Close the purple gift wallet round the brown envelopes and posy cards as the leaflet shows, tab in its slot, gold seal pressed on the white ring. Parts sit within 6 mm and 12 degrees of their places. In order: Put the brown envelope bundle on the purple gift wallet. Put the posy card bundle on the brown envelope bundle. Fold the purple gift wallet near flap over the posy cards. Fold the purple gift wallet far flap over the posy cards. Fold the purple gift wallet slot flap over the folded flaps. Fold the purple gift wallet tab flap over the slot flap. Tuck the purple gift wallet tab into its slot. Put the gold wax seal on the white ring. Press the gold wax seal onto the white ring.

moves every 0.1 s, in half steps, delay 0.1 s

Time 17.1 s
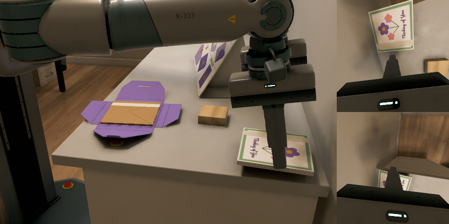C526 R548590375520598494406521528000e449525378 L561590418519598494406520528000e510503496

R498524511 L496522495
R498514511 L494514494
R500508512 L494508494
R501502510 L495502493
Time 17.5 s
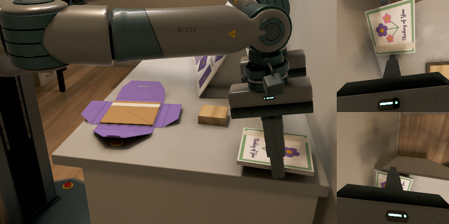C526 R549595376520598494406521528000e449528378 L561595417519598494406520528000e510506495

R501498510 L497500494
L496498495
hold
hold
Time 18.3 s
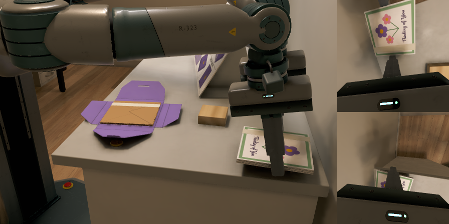C526 R548594377520598493407521529000e449528378 L561594416520598494406520528000e509506494

R418446510503506499500e440468428 L422444494498508499500
R393456509503508499500e423472414 L400454493498508499500
R375470508503508499500 L381468493499510502500
R366482508502508501500 L372480493499510502500
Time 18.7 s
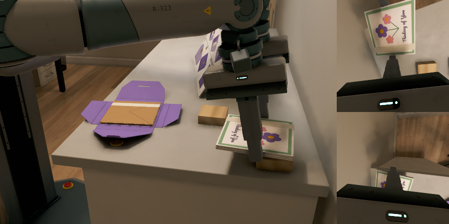C526 R533586377520598492408522533000e436522363 L547585415520598493408521532000e508493497

R363490508503506502500 L370490494499510502500
R363496508503506502500 L370494494499510502500
R363496508503508502500e399496435 L370496494499510502500
R363498508502508501500 L370496494498510503500
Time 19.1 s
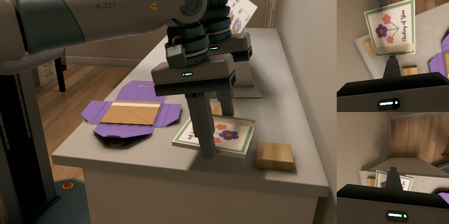C526 R514585377520598491409522536000e423522353 L529585415520598493409521537000e505486498

R368496509502508501500 L374496494498508503500
R377494509502508501500 L383492494496508502500
R397492510 L401490496497506501500e470466480
R419490508503504502500 L420490498499506502500e468466479
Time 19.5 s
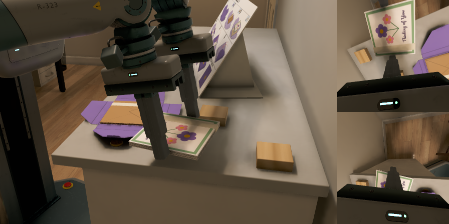C526 R493585377520598490411522540000e407521344 L510584414519598492411521540000e500480496

R448492509 L448492498e476476481
hold
R491496508502500501500
hold
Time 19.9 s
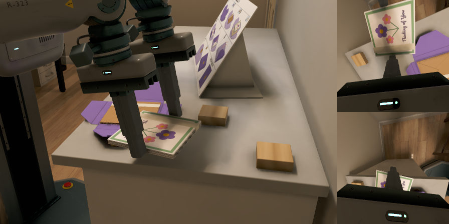C526 R485584377519598490412521542000e399520341 L503584414519598492412521542000e496475494

hold
hold
hold
B499500501
B497500503
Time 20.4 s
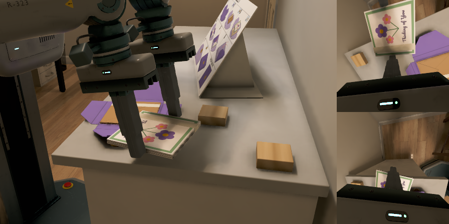C526 R485584377519598490412521542000e399520341 L503584414519598492412520542000e496475494

B495500505
B493500507
B492500508
B491501508
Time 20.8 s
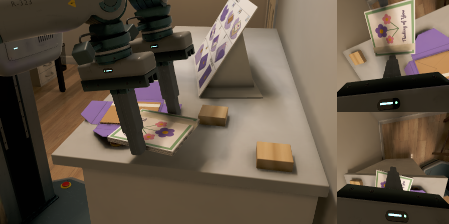C526 R485584380519598491411521540000e400520342 L502584418519598492411520541000e494475496

B491501509
B491500510
B490500510
B490500510
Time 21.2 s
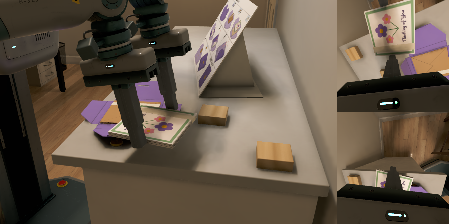C526 R485584385519598491410521538000e401520345 L501584423519598493410520538000e491475501

B490500509
B491500509
B491501508
B492501508
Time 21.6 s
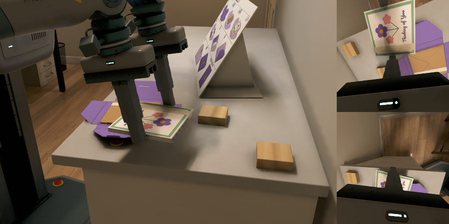C526 R484584391519598492409521535000e401520348 L499584429519598493409520536000e487475507

B494500506
B496500505
B497500503
hold
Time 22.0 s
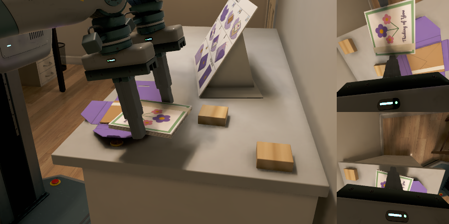C526 R484584394519598492408521534000e402520350 L498584432519598494408520534000e485475510

B499500501
B498500502
B497500503
B495500505
